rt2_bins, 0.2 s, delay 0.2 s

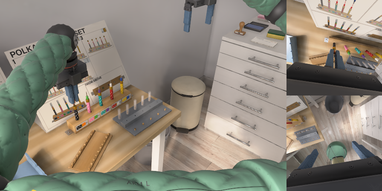R 636 -80 308, 0 0 -100, 0 -100 0, 110. L 757 381 127, -1 1 -100, 12 -99 -1, 7. Camera 108 635 620, 61 -53 -59, -65 -76 1

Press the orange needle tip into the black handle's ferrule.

0 128 128 128 128 128 128 0 128 128 125 128 128 128 255
